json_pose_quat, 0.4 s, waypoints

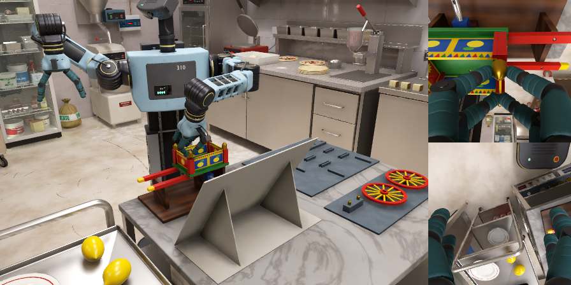R 263 -395 364, 0 0 -100, 0 100 0, 112, tips 19 -66 131, 19 66 131, -19 66 131, -19 -66 131. L 468 -24 202, -41 -12 -90, 31 -95 -1, 12, tips 18 14 130, 19 -14 131, -19 -6 128, -19 5 128. Base. Camera 1523 -227 645, -90 25 -37, 28 96 -2
{"right": {"position": [0.263, -0.395, 0.364], "rotation": [0.001, 0.000, -1.000, -0.002], "gripper": 0.112, "thumb": [0.019, -0.066, 0.131], "index": [0.019, 0.066, 0.131], "middle": [-0.019, 0.066, 0.131], "ring": [-0.019, -0.066, 0.131]}, "left": {"position": [0.468, -0.024, 0.202], "rotation": [0.027, 0.964, 0.153, -0.217], "gripper": 0.012, "thumb": [0.018, 0.014, 0.130], "index": [0.019, -0.014, 0.131], "middle": [-0.019, -0.006, 0.128], "ring": [-0.019, 0.005, 0.128]}, "base": [0.000, 0.000, 0.000]}

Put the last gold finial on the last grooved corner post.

{"left": {"position": [0.467, -0.024, 0.195], "gripper": 0.000, "thumb": [0.018, 0.002, 0.126], "index": [0.019, 0.004, 0.122], "middle": [-0.019, 0.003, 0.124], "ring": [-0.019, -0.004, 0.123]}}
